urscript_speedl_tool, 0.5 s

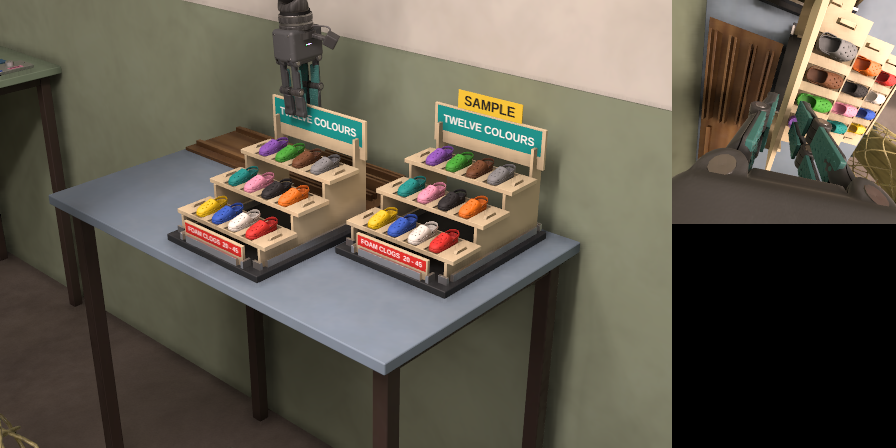R -72 578 1758, 5 100 -5, -68 0 -73, 26. Base. Camera 793, -1 43 90, 100 2 0

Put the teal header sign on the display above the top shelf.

speedl(in_tool([0.033, 0.053, -0.168, 0.00, -0.05, 0.01]), a=5)
rq_move(153)
set_base([0.000, 0.000, 0.000])
